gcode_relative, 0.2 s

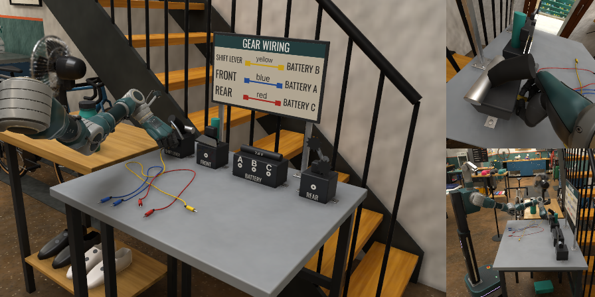R 654 -437 37, 28 -29 -92, -71 -70 0, 0, tips 15 38 105, 18 57 109, 6 45 63, -10 43 56, -22 42 51. Base. Camera -782 -509 545, 94 -8 -33, -7 -100 4

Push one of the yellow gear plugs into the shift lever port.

G91 G1 X-3.0 Y1.8 Z-0.9 A0.0 B0.0 C1.1 S0.0
M100 (thumb) -0.4 -2.8 2.1
M100 (index) -0.7 2.3 2.9
M100 (base) 0.4 -0.3 0.0
